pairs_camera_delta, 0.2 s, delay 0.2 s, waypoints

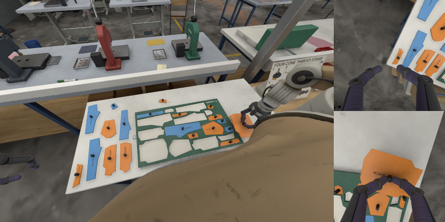R 415 64 593, 1 55 83, 29 80 -53, 7, tips 0 -12 145, 0 12 146. L -469 202 368, 0 56 83, 78 -52 35, 33, tips 0 25 146, 0 -25 147. Base. Head -28 56. Camera 601, 0 -56 -83

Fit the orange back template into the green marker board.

R: position x=-67 y=-6 z=+3 rotation rx=-0.3 ry=+5.6 rz=+8.8 grip=-7 thumb thumb_x=+0 thumb_y=+8 thumb_z=-4 index index_x=+0 index_y=-14 index_z=-6 | L: position x=+0 y=+0 z=+0 rotation rx=+0.1 ry=+0.1 rz=-0.1 thumb thumb_x=+0 thumb_y=+0 thumb_z=+0 index index_x=+0 index_y=+0 index_z=+0 | base forward=+0 left=+1 turn_left=-0.1
